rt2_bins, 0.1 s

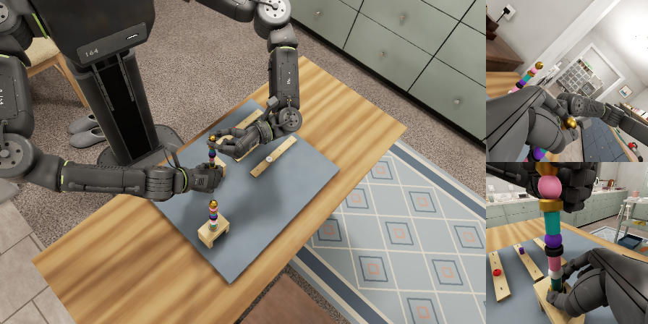R 510 50 82, -43 50 -75, 75 66 1, 7, tips 23 23 104, 22 48 104, 5 38 52, -8 36 47, -18 35 43. L 502 56 224, -72 -69 0, -69 72 0, 2, tips 13 -31 103, 13 -52 106, 6 -38 52, -9 -36 47, -18 -35 43. Base. Camera 873 -192 892, -36 35 -87, 61 79 7

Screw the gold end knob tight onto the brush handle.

0 128 128 128 128 128 128 255 128 128 128 128 128 128 128 128 128 128 128 128 128 128 128 128 128 128 128 128 128 255 126 138 138 123 117 144 128 128 128 128 128 128 128 128 128 128 128 128
